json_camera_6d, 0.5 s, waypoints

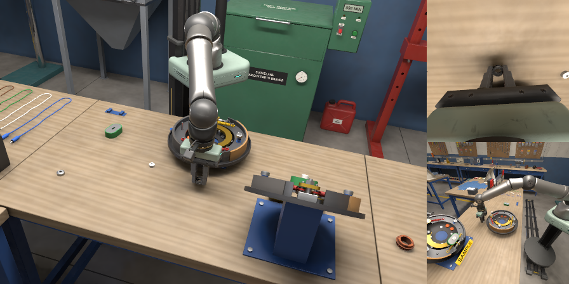R -41 110 1056, -7 83 56, -96 -20 18, 21. Base. Camera 1507, 7 -83 -56
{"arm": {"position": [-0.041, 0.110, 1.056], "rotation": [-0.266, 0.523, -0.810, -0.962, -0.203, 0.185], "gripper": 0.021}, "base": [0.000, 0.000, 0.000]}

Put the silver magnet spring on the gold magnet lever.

{"arm": {"position": [-0.027, 0.012, 1.043], "rotation": [-0.266, 0.523, -0.810, -0.962, -0.203, 0.185], "gripper": 0.000}, "base": [0.000, 0.000, 0.000]}
